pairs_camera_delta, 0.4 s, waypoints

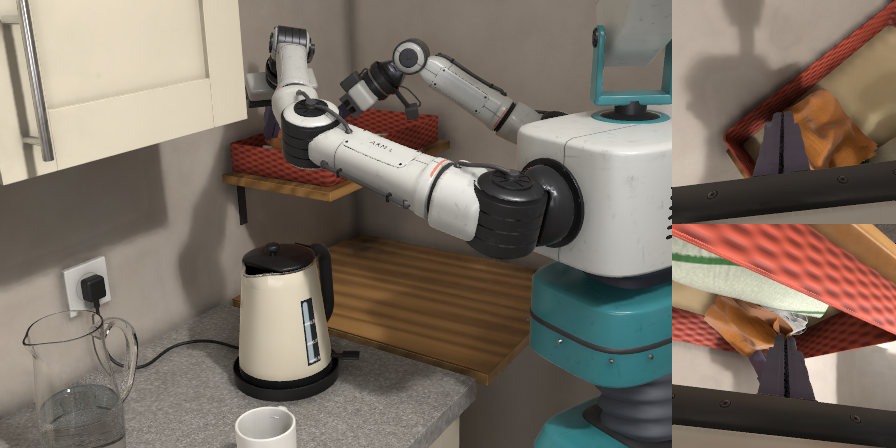R -54 -166 1518, -75 55 38, -22 33 -92, 2. L -132 -187 1569, -20 48 85, 94 -15 31, 2. Base. Camera 672, -4 -94 -33

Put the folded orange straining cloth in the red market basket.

R: position x=-2 y=+5 z=-2 rotation rx=-0.2 ry=-0.2 rz=+0.0 grip=+2 | L: position x=-2 y=+6 z=-4 rotation rx=-0.2 ry=-0.2 rz=-0.1 grip=+3 | base forward=+0 left=+0 turn_left=+0.0
